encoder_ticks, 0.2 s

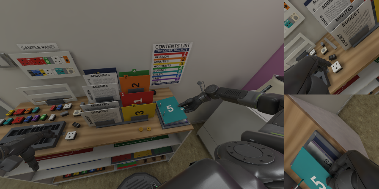R joints 48 90 -75 83 139 -56 67, 372 -465 63, 27 92 -27, 13 -31 -94, 0, tips 15 41 124, 19 54 125, 4 51 125, -12 48 121, -27 50 109. L joints 71 84 -75 137 63 -58 40, 359 267 144, 0 0 -100, -94 34 0, 96, tips 15 12 123, 21 -106 124, 4 -106 125, -13 -107 122, -28 -104 102. Torso joints 332. Base. Camera 74 -36 580, 67 -31 -67, -41 -91 1
2590,3077,1190,2996,3631,1414,2806,0,15,41,124,19,54,125,4,51,125,-12,48,121,-27,50,109,2856,3001,1197,3605,2760,1387,2499,96,15,12,123,21,-106,124,4,-106,125,-13,-107,122,-28,-104,102,332,0,0,2048

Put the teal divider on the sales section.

2593,3079,1193,3004,3609,1416,2823,0,15,40,124,19,56,125,4,52,125,-12,51,121,-27,52,109,2856,3001,1197,3605,2760,1387,2500,96,15,12,123,21,-106,124,4,-106,125,-13,-107,122,-28,-104,102,332,0,0,2048
